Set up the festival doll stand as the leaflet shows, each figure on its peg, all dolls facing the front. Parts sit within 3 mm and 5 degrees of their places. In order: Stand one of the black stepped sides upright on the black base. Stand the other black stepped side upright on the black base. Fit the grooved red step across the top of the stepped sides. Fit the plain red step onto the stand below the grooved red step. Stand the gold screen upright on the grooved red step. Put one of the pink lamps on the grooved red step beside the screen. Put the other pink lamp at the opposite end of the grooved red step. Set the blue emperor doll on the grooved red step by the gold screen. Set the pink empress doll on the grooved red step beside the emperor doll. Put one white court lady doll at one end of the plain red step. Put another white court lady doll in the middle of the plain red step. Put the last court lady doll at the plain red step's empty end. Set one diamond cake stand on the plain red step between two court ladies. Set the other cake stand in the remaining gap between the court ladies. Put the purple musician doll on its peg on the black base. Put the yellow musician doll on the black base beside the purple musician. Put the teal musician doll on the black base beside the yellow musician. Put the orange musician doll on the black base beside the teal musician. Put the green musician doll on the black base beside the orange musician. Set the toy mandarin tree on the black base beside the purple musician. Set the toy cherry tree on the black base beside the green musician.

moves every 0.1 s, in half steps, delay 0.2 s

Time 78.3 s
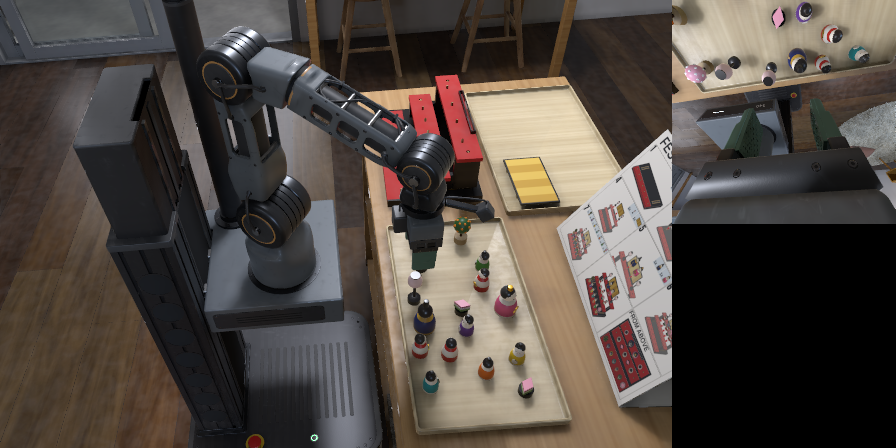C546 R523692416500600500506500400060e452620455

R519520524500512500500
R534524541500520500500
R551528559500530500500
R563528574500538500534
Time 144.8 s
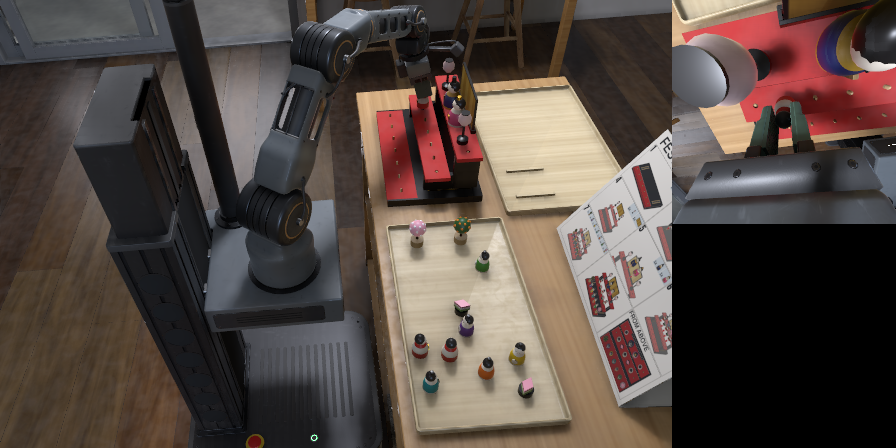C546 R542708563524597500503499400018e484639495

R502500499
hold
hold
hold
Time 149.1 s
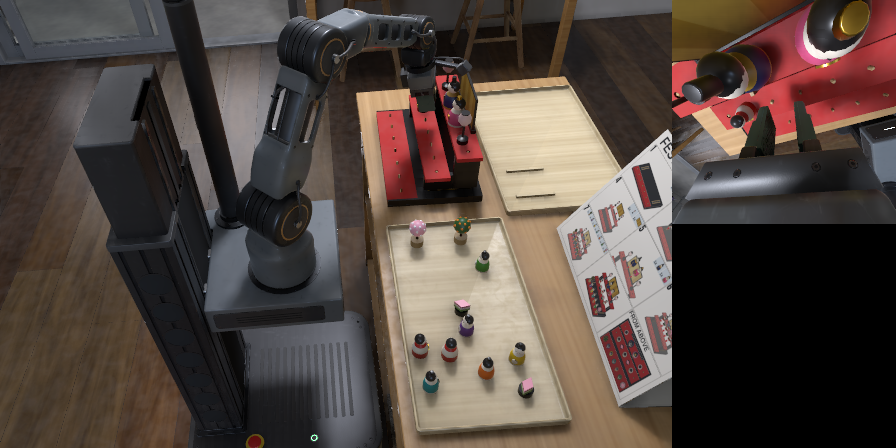C546 R542705541520598502479506402026e480630481

R495508375502538508500
R496508377502538506500
R495510375501538504500
R495510375501536504500
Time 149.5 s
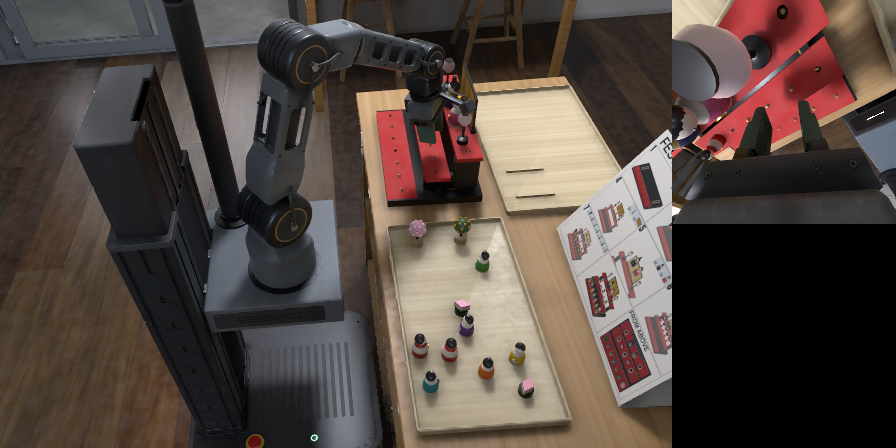C546 R541707510515599499448507415035e472623464

R495508375499538504500
R496508377499538504500
R498510376499538504500
R497510374499538504500
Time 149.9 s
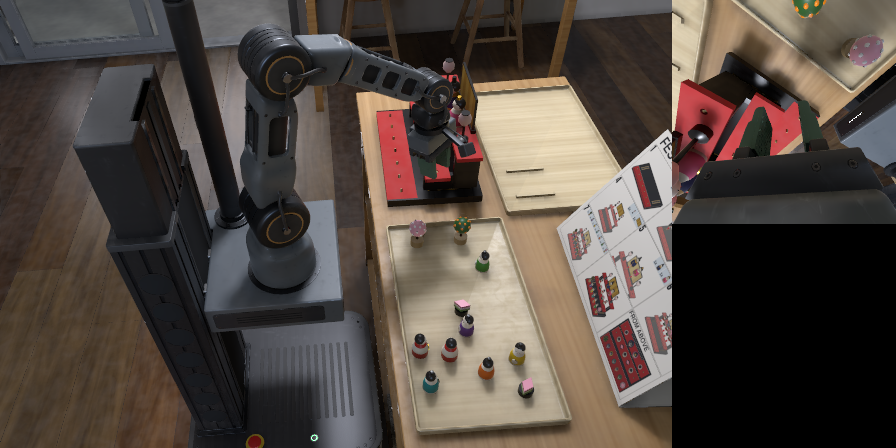C546 R540709486512599497428506430035e466621457

R497510374499538504500
R496510377499538502500
R498508376497538503500
R497508374497538503500
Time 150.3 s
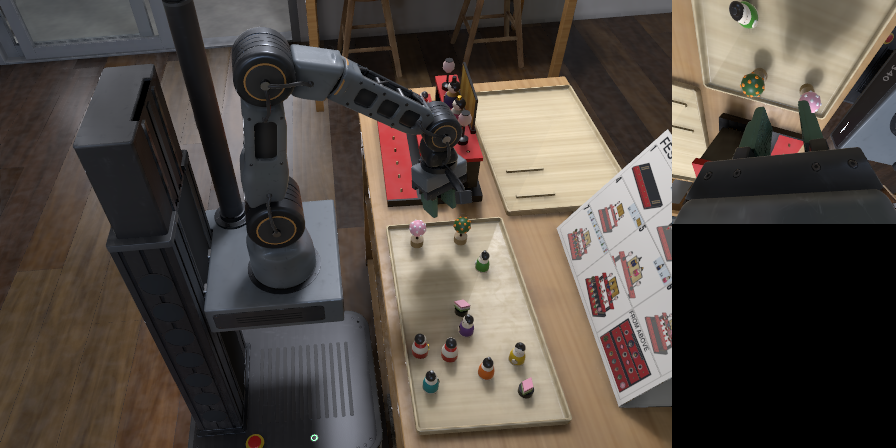C546 R539712455507600495410504457035e462620453

R497510374497538503500
R497510374497538503500
R497510374497538503500
R497510374494538502500
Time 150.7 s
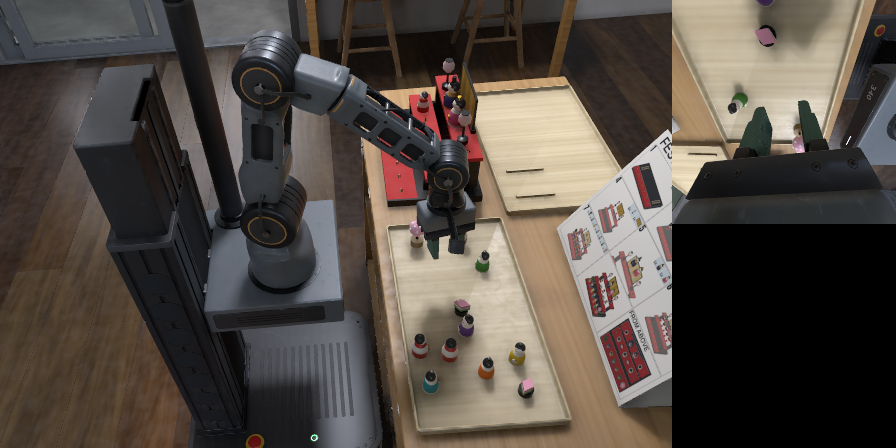C546 R538714428503600492401502485035e466621450

R498508378494536502500
R499508390496532501500
R499508411496526501500
R500508438496518501500
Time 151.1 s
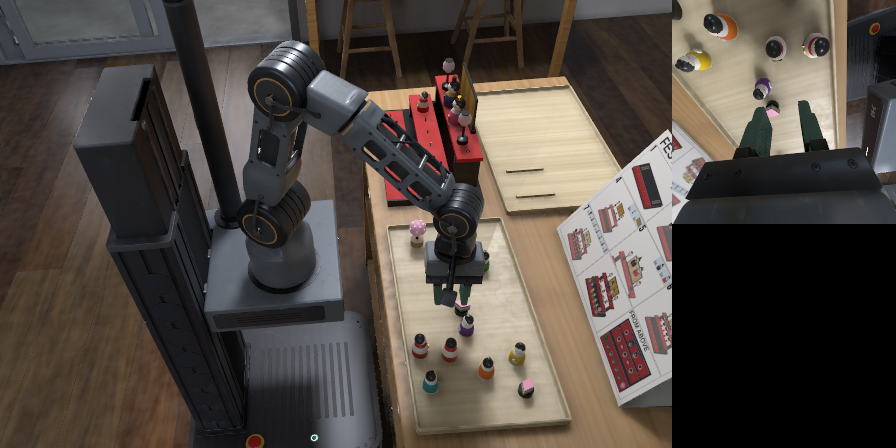C546 R537715405499600490400500510035e472622445

R501508465496510501500
R502504483498504501500
hold
R501500498
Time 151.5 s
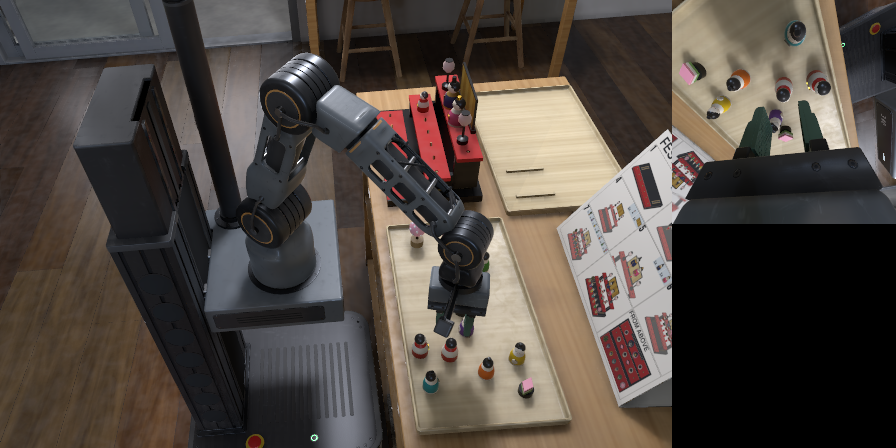C546 R537717393497599489402500522035e478624439

hold
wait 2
R500504500500498500500
R499512498500496500500
R499524496500492500500
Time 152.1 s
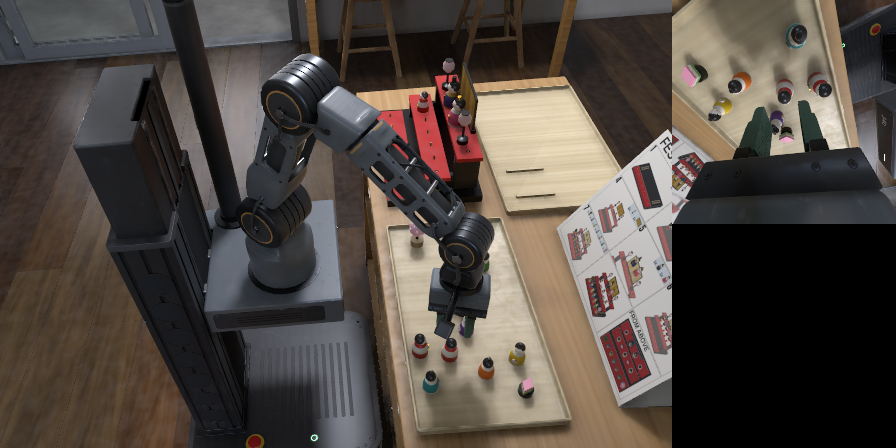C546 R537717393497599488402500521035e478624438

R499536496500492500500
R499544496500494500500
R498542494
R499530496
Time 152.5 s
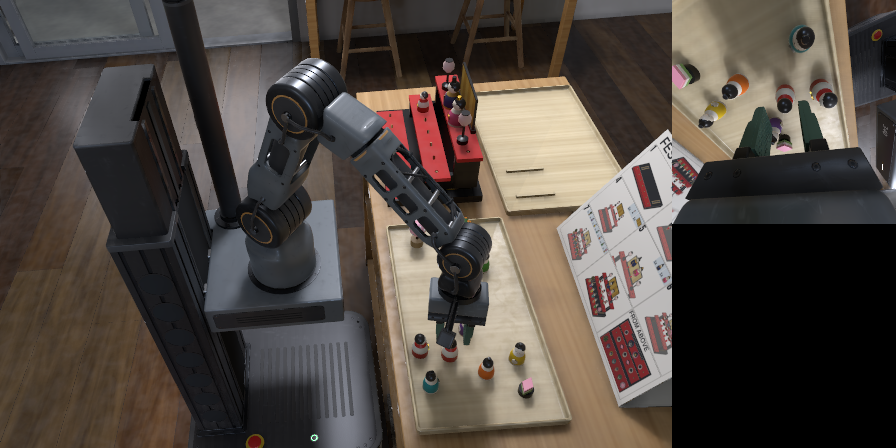C546 R537724392498599488401500516035e480625437

R499518498500500500477
hold
hold
hold
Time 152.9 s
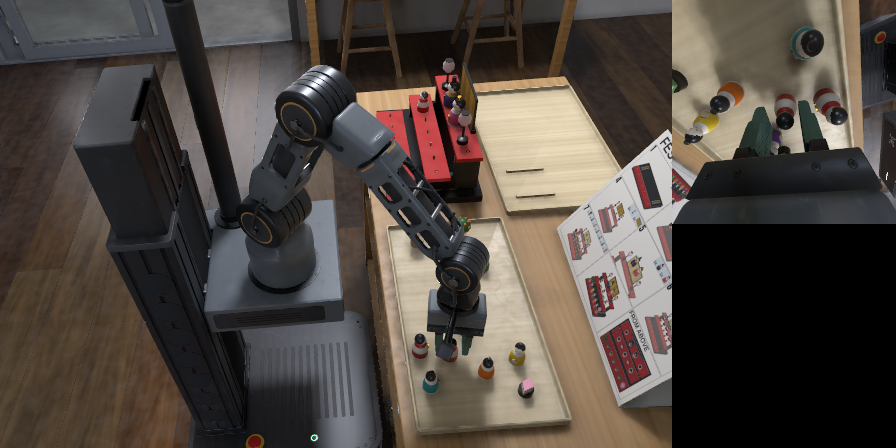C546 R537729391498599488401500515035e483627434

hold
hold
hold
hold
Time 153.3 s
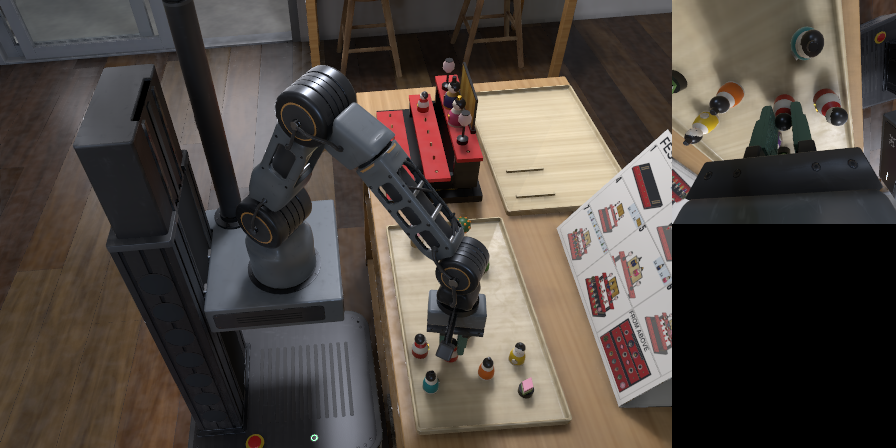C546 R537729391498599488401500515019e483627434

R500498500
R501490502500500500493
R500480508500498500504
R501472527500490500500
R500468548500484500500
